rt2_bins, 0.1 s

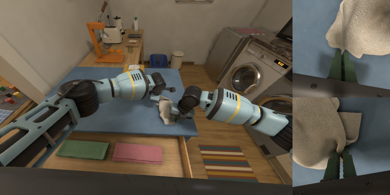R 480 -146 818, 2 12 -99, -14 -98 -12, 8. L 623 -44 835, 33 -9 -94, -91 24 -34, 3. Base. Head 3 48. Camera 182 4 1334, 67 3 -74, 5 -100 0

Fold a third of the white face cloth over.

0 128 129 128 128 128 128 241 128 128 128 128 128 128 247 128 128 128 128 128
